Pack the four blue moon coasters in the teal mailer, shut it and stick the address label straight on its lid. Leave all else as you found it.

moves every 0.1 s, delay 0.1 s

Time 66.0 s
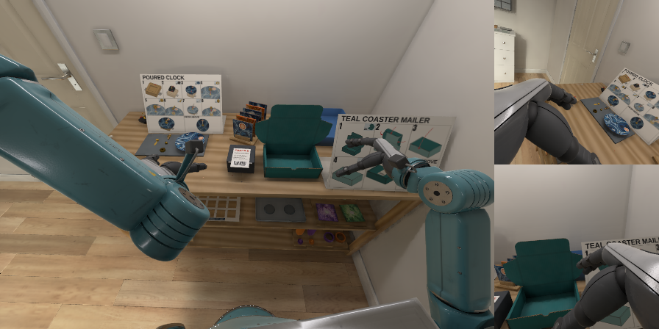C547 R570589340442568545547483586096t515488623i521606624m504606625e593611242 L461577320514556582599500483096t515512623i521394624m504394625e428508286

hold
L500499500t500494501i500506501m500506500
L500498500t500489501i500511501m500512500
L500498500t500489501i500512501m500512500
Lt500488500i500512500m500512500
L500499500t500488500i500511500m500512500
Lt500488500i500511500m500512500
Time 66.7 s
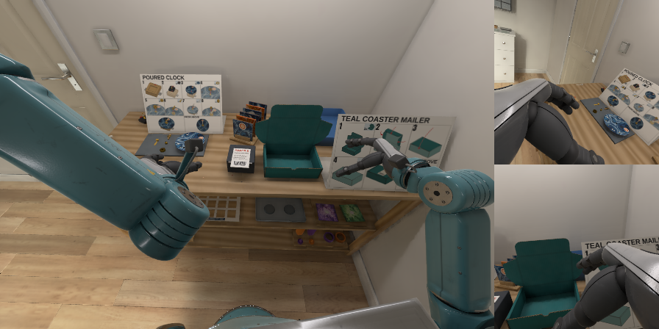C547 R570589340442568545547483586096t515488623i521606624m504606625e593611242 L461577320514556582599500483077t515499624i521408626m504407625e428508286

L500500500t500488500i500511500m500512500
Lt500489500i500511500m500512500
Lt500490500i500512500m500512500
Lt500491500i500513500m500512500 B500501498
Lt500491500i500511500m500511500 B501504493
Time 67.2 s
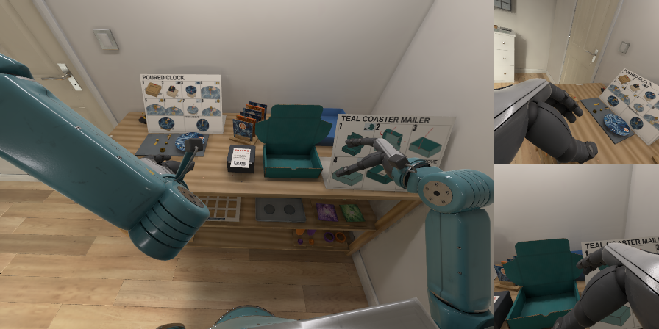C547 R570589340442568545547483586096t515488623i521606624m504606625e593611242 L461576320514556582599500483041t515482624i521426626m504426625e428507286

Lt500490500m500505500 B501510486
Lt500499499i500503499 B502516477
Lt501491498i500508498m500505499 B503521468
Lt500497500i500501500m500502500 B505526460
Lt500493499i500504499m500502499 B506531453
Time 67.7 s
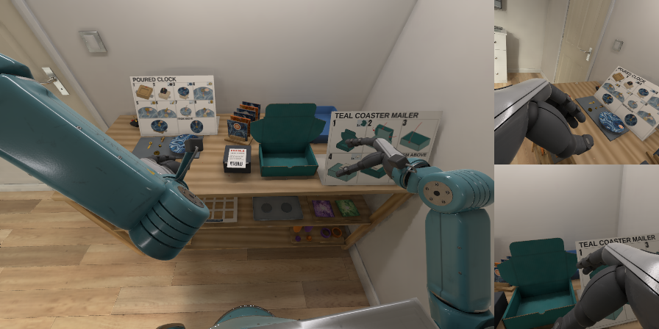C547 R570589340442568545547483586096t515488623i521606624m504606625e592611241 L461576320514556582599500483016t516470623i521440625m504438625e427508287

Lt499502501i500496501m500499500 B506535447
Lt499501500 B507539441
Lt500502501 B508543435
Li500499500 B509546430
B510548426
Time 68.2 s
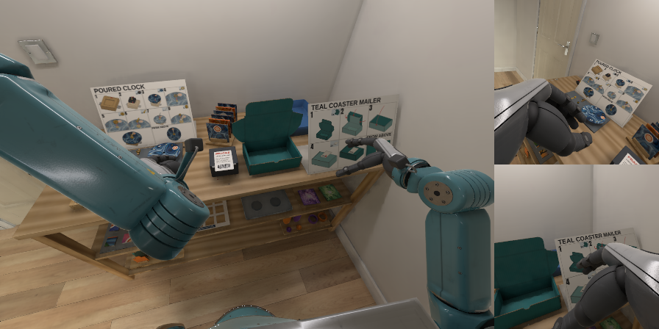C547 R570589340442567545547483586096t515488623i521606624m504606625e593611243 L461576320514556582599500483017t515469624i521437625m504438625e427508286

B510550423
B510552420
B511553418
B512554417
B511554418
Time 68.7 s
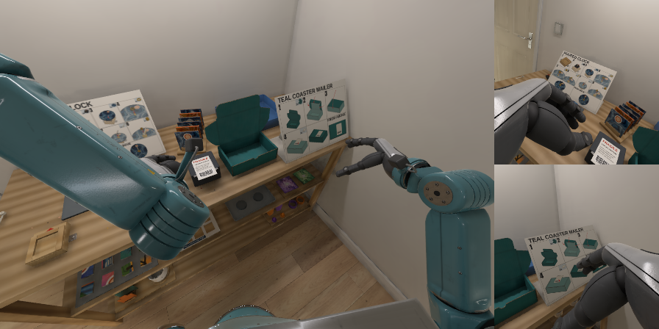C547 R570589340442567546547483586096t515488623i521606624m504606625e593611243 L461576320514556582599500483017t515469625i521437625m504438625e428508286

B511553419
B511552421
B510550423
B509547427
B509545431
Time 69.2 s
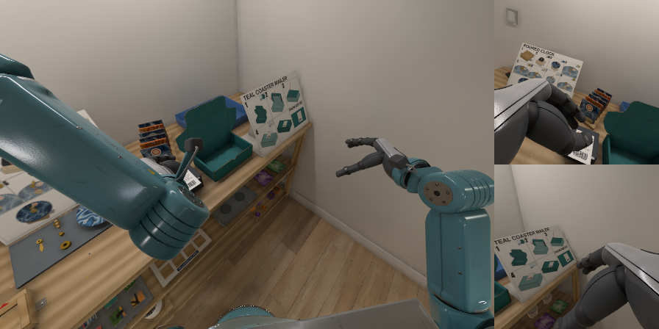C547 R570589340442568545547483586096t515488623i521606624m504606625e593611242 L461577320514556582599500483017t515469625i521437625m504438625e428508286

B508542436
B507538442
B506534448
B505530455
B504525462
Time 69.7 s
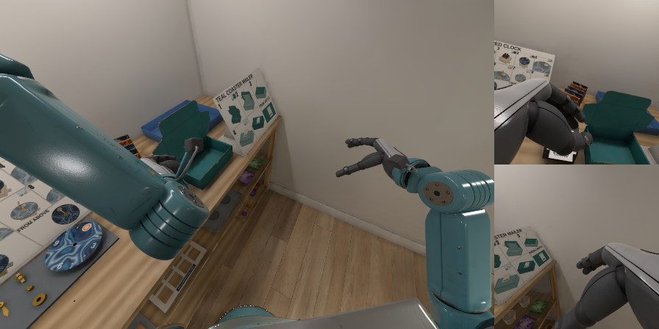C547 R570589340442568545547483586096t515488623i521606624m504606625e593611242 L461577320514556582599500483017t515469625i521437625m504438625e428508286

B503519470
B502514478
B501509486
hold
hold
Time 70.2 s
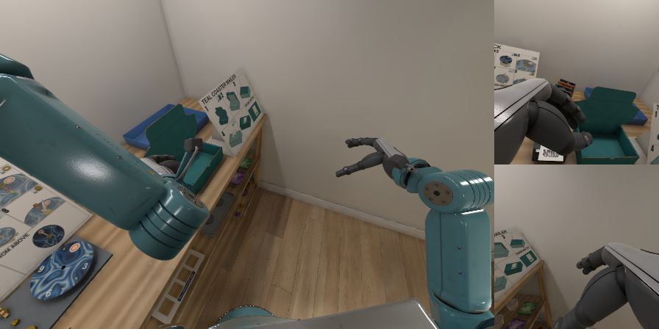C547 R570589340442568545547483586096t515488623i521606624m504606625e593611242 L461577320514556582599500483017t515469625i521437625m504438625e428507286

hold
hold
hold
hold
L500500500500500499500
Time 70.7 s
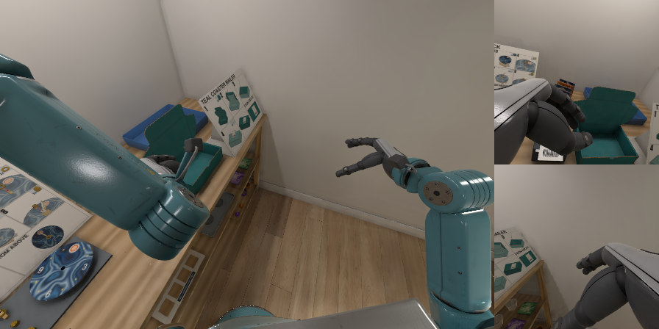C547 R570589340442568545547483586096t515488623i521606624m504606625e593611242 L461577320514556582599500483017t515469625i521437625m504438625e428507286

L499499501501498497500
L498499503503496494500
L497499505504495491500e496501499
L496498506505493488500e495499498
L494497507506491485500e490501498
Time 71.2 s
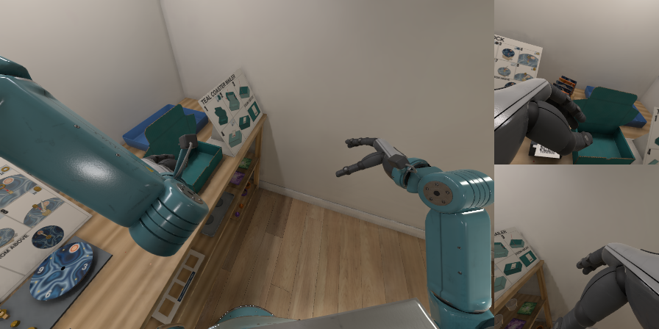C547 R570589340442568545547483586096t515488623i521606624m504606625e593611242 L461576321515552584599492488017t515469625i521437625m504438625e426508285

L492496508508489482500e488502498
L491496509509487479500e488502497
L489496510510485476500e485503496
L487496510511483474500e483504496
L484496511513481472500e482503495
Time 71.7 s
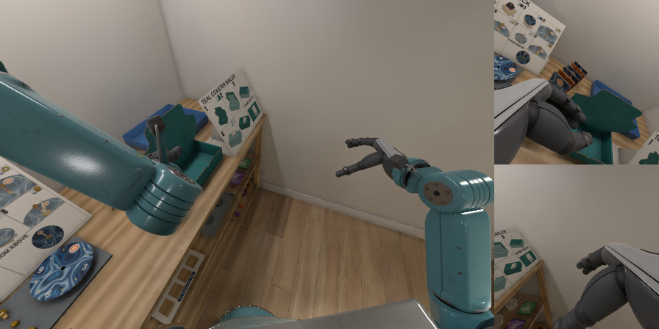C547 R570589340442568545547483586096t515488623i521606624m504606625e593611242 L456573326510533594591460504017t515469625i521437625m504438625e420509284

L481497511514479470500e480504494
L479498511514477468500e479506493
L478498511515475466500e480507493
L476499510517473465500e479507492
L474500509518472464500e478507490
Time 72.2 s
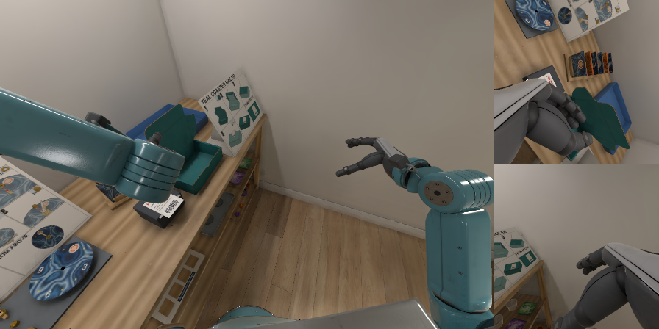C547 R570589340442568545547483586096t515488623i521606624m504606625e593611242 L445571332483509598551415517017t515469625i521437625m504438625e410512281

L472502508518471463500e477507488
L471503507518469462500e476508487
L471505506519468462500e477509487
L472506506519467462500e478509486
L472507506519466461500e478508484
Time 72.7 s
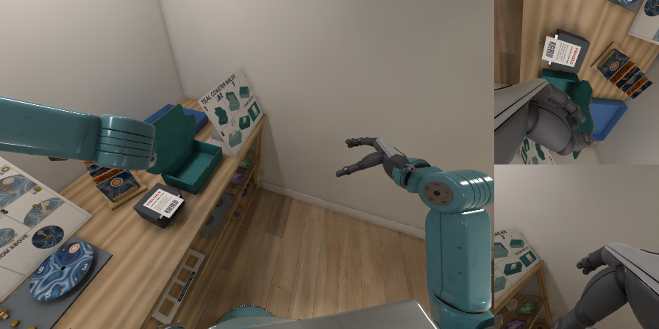C547 R570590340442568545547483586096t515488623i521606624m504606625e593611242 L429572335436505577482402492017t515469625i521437625m504438625e398516274

L472508506520466461500e478510483
L473507505520466462500e480510483
L474507505520465463500e480512483
L474507506520466463500e481510481
L474507506519466464500e481511480
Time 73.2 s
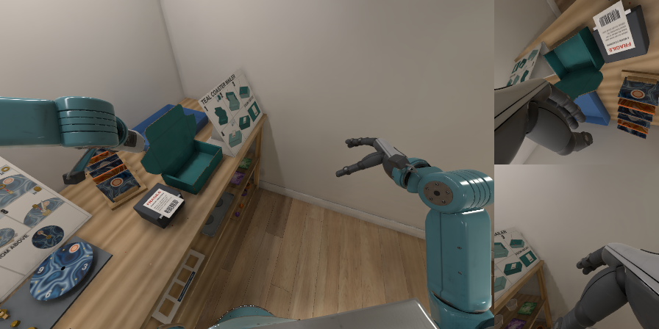C547 R570589340442568545547483586096t515488623i521606624m504606625e593611242 L412578336415543530449448431017t515469625i521437625m504438625e385522264

L475505506519467465500e483509480
L475503506519468467500e484510480
L475502506519469468500e485509479
L475502505518470469500e487511481
L475500505517471471500e488510481
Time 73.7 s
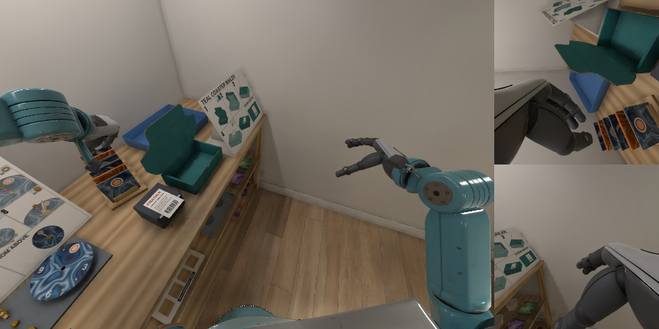C547 R570589340442568545547483586096t515488623i521606624m504606625e593610242 L400581338443582510486502401017t515469625i521437625m504438625e377527253

L475499505517473473500e490507482
L476498504516475475500e491507483
L476497503515477477500e492508484
L477497502514479478500e493506484
L478498502513481481500
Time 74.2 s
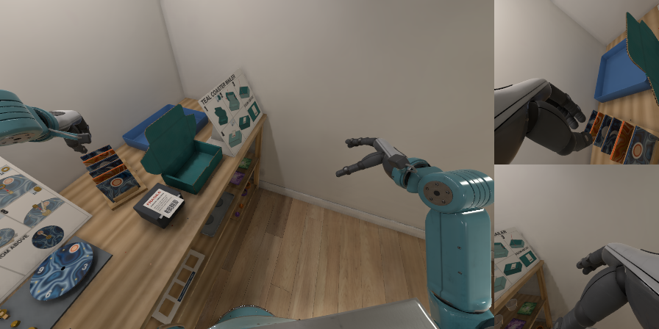C547 R570590340442568545547483586096t515488623i521606624m504606625e593611242 L389581341477596517534524409017t515469625i521437625m504438625e374530246

L480497501511483483500
L482497500510485485500
L484497500508488488500
L487498500507490491500
L490498500505492493500
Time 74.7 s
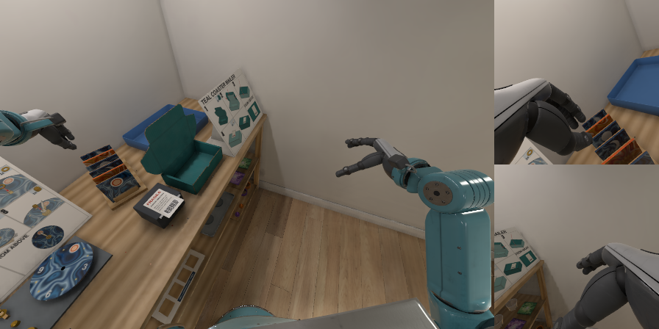C547 R570590340442568545547483586096t515488623i521606624m504606625e593611242 L380580341498595533566526429017t515469625i521437625m504438625e371534239

L493499500504495495500
L496499500502497497500
hold
L500500500
hold
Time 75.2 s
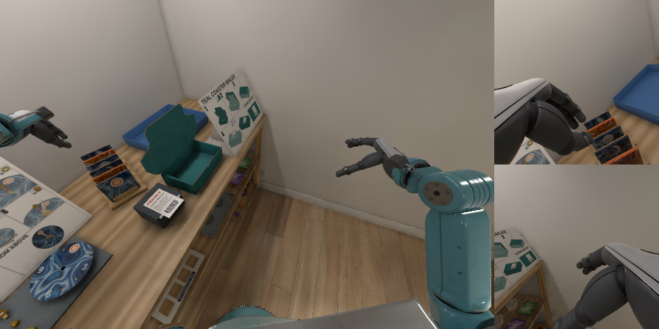C547 R570589340442568545547483586096t515488623i521606624m504606625e593611242 L377579342503592538574524437017t515469625i521437625m504438625e371535237

hold
R500501500 L500501500
R500505500e500504500 L501505500e499509500
R500512500e501511500 L501512500e498522500
R500518501e502518501 L500520501e497534500
R500524501e501521500 L499525501e498538501
R500529501e499523496 L499529501e498539500
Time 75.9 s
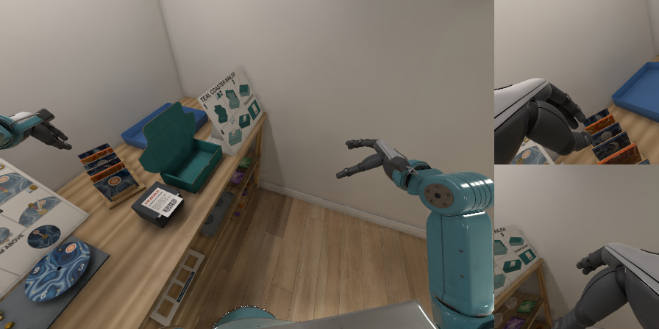C547 R570590338442568545547483586096t515488623i521606624m504606625e594612240 L377580340503592538574524437017t515469625i521437625m504438625e370541236

R500528500499500500500e499522496 L499527500500500500500e498536501
R500524500e500520498 L500523500e498531501
R500519500e501519500 L501519500e498526501
R500519500e501519500 L500520500e498525501
R500519500e501520500 L500520500e498525501
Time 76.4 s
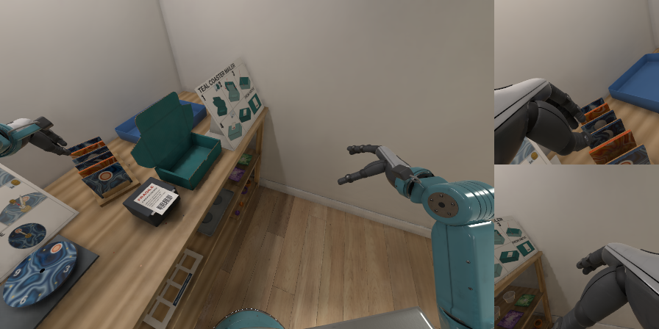C547 R571592335442568545547483586096t515488623i521606624m504606625e594610236 L378581337503592538574524437017t515469625i521437625m504438625e370545233

R500521500e501520499 L500521500e498527501
R500521500e502520499 L500521500e498527501
R500522501e503519499 L500520500e498527501
R500525503499500500500e502519501 L500519500e498527501
R500523503e502519504 L500516499e498527501
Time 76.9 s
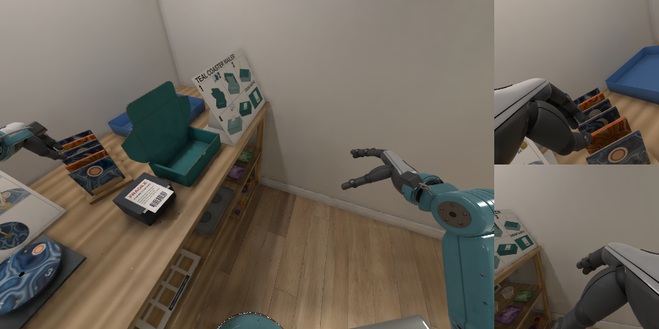C547 R571592331442568545547483586096t515488623i521606624m504606625e596609231 L379581332503592538574524437017t515469625i521437625m504438625e370547229

R500516502499500500500e503517506 L500510499e499523500
Re502508504 L500503499e500514500
L500499500
hold
hold
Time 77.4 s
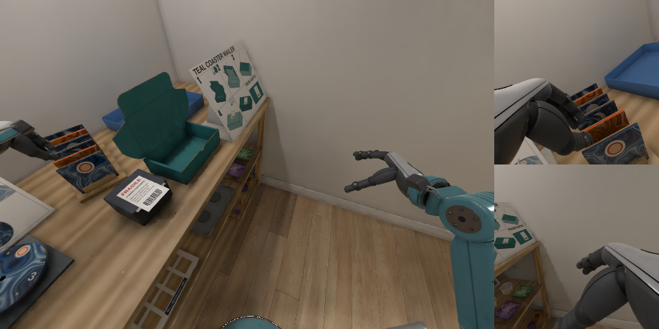C547 R572591328442569544547484587096t515488623i521606624m504606625e597608230 L379578329503592538574524437017t515469625i521437625m504438625e370549226

hold
L508509513501502500500
L515515523501504500500
L513513519
L505505507500501500500
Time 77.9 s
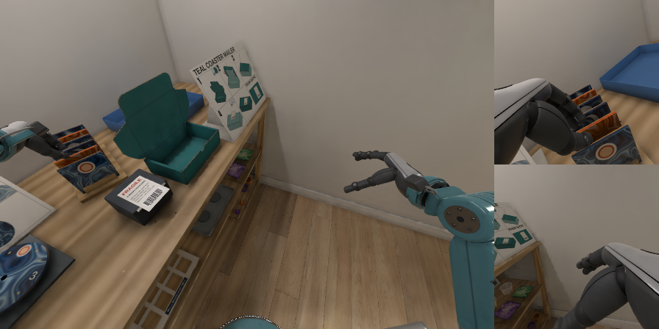C547 R572591328442569544547484587096t515488623i521606624m504606625e597608230 L382581334504592539572524435017t515469625i521437625m504438625e371553231

hold
hold
hold
L500508500
L499515500
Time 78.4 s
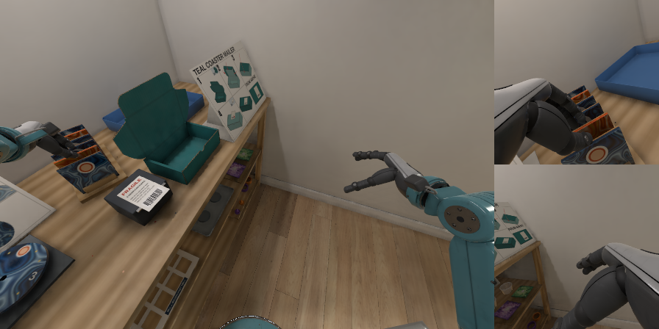C547 R572591328442569544547485587096t515488623i521606624m504606625e597608229 L383582336504592539571524434017t515469625i521437625m504438625e371554232

L499519500500501500500
L500518500
L500517500
L500515500t500497500i500502500m500502500
L500512500t500494500i500504500m500504500
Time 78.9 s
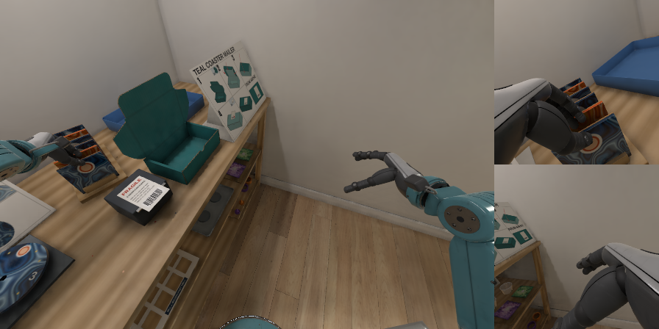C547 R572591328442569544547485587096t515488623i521606624m504606625e597608229 L383592336505592539571524433017t515469625i521437625m504438625e372556232

L500509500i500504500m500504500
L500505500t500495500i500505500m500504500
Lt500495500i500505500m500504500
Lt500497500i500505500m500504500
Lt500500499i500500499m500505500
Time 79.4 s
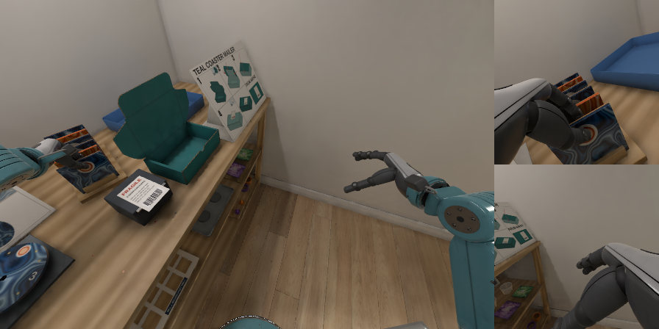C547 R572591328442569544547485587096t515488623i521606624m504606625e597609229 L383595336505592539571524434005t515463625i521443626m504443625e372557231

L500501500t500493497i500504498m500501499
Lt501481493i499511496m500503498
Lt503472488i499517493m500506496
Lt503471487i498519492m500509495
hold
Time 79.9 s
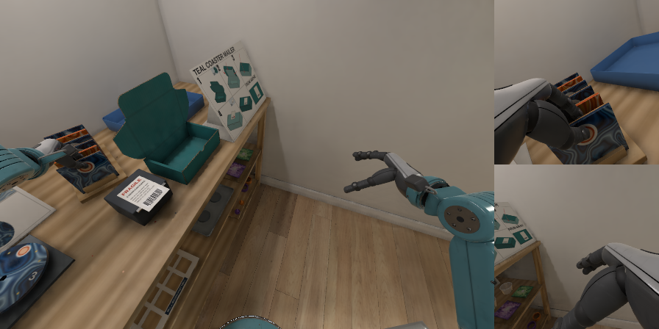C547 R572591328442569544547485587096t515488623i521606624m504606625e597608229 L383595336505592539571524433002t516461624i521444625m504444625e372557231

L500496501t503473488
L499489500i504519492
L500477500
L500465500
L500455500
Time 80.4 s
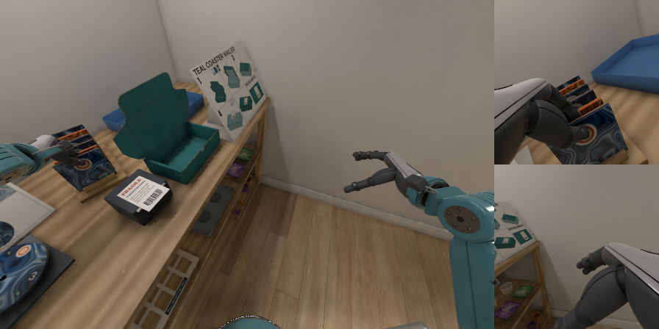C547 R572591328442569544547485587096t515488623i521606624m504606625e597609229 L383589336505592539571524433001t516460624i520444625m503445625e372555232

L500450500
L502448498e500485509
L504449496499500499500e501485511
L510452492496499496500e502486513
L518456486494499493500
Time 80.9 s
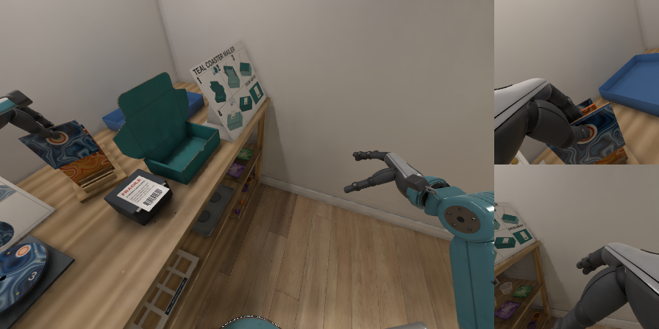C547 R572591328442569544547485587096t515488623i521606624m504606625e597608229 L384563334506592538571523433001t516461624i521445625m503445625e372548237

L525459483493498491500
L530462484492498491500
L535465490491497492500
L540470497492495493500t501473488e518475537
R500500500 L544480508494494497500e520468534
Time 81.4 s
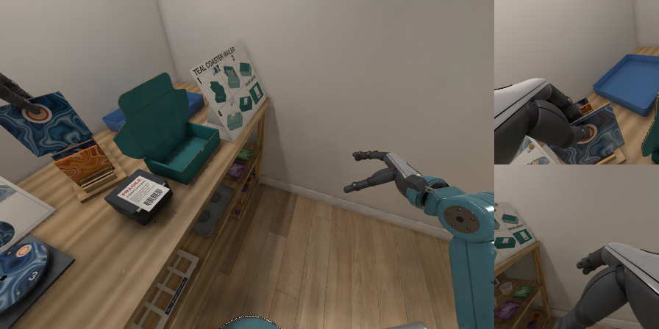C547 R572592328442569544547484587096t515488623i521606624m504606625e597609229 L398544327518595527575505434001t516461624i521445625m503445625e375542248

L545492519497493502500e523467532
L544505527500493506500e526474532
L541515530503494509500e527478529
L538522531506494511500e529480527
L536525531507494512500e532491529
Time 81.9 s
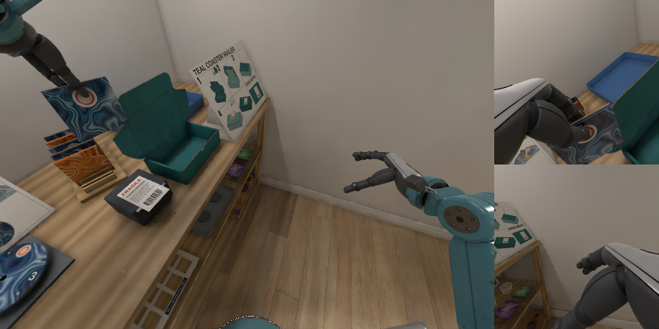C547 R572591328442569544547485587096t515488623i521606624m504606625e597609229 L420542337510596525582506444001t515461624i521445625m503445625e387527265

L535527530508494513500e537500532
L535531529508494513500
L534532528509495514500
L534533527510495514500
L534532526510495514500
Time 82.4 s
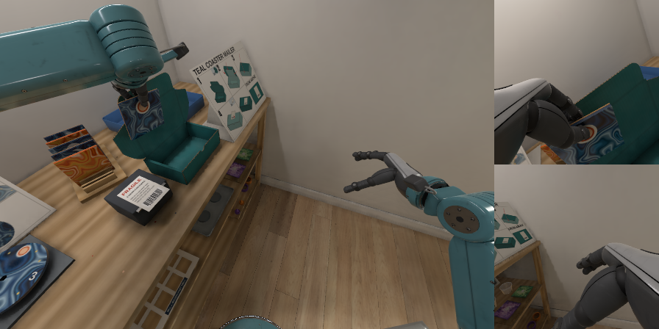C548 R572592328442569544547485587096t515488623i521606624m504606625e597609229 L437557354484591537583533455001t515461624i521445625m503445625e407528281

L534533524510494515500
L531531521510495514500
L525525517509497511500e546519510
L516516511506498507500e532512505
L507507505
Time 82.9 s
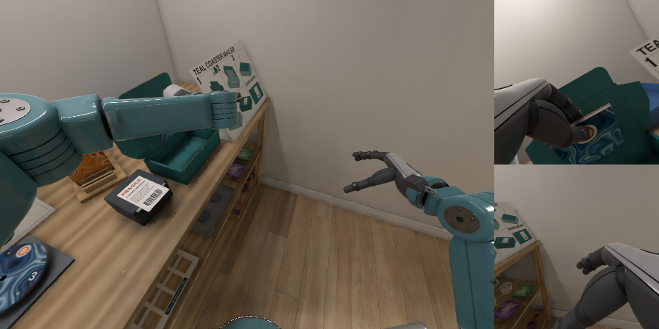C548 R572592328442569544547485587096t515488623i521606624m504606625e597609229 L453573368458576549574560471001t515461624i521445625m503445625e437540292

L502502501
L499500499500500500500
hold
L499501500
L494506503498499496500
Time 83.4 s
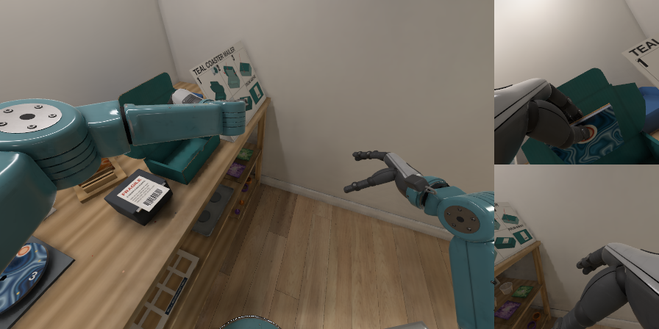C547 R572591328442569544547485587096t515488623i521606624m504606625e597609229 L454574368456575550574562473001t515461624i521445625m503445625e438540292

L487511506496497492500
L480516509494496487500
L477521510493496485500
L476525510493496486500
L480527509495496489500
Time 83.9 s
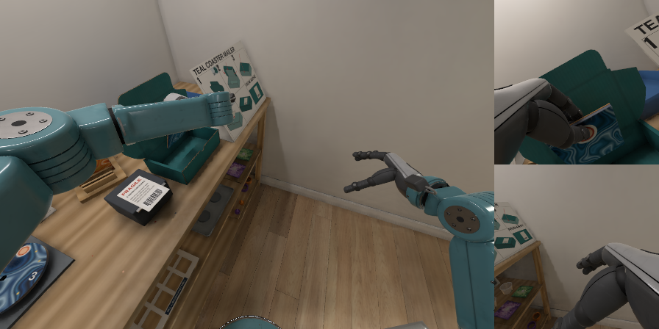C547 R572591328442569544547485587096t515488623i521606624m504606625e597609229 L447581371467585542584546472001t515461624i521445625m503445625e433543292

L485531506497498494500
L491533504e500514499
L494528502
L497520501t500479491i499513494m501507497
L501512499503501504500t500493497i500505498m501502499
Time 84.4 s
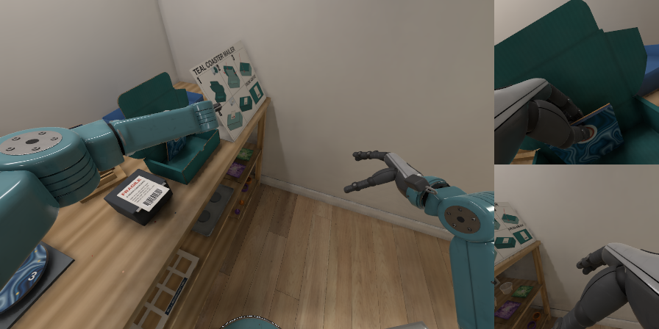C548 R572591328442569544547485587096t515488623i521606624m504606625e597608229 L440597374475590536589536473001t515461624i521445625m503445625e432550291

L504509498504503509500t500501500i500499500m500499500
L505509498505505513500t500501500i500499500
L504507497506505514500
L504504497504503509500t500501500i500499500m500499500
L505504498t500502500i500498500m500497500
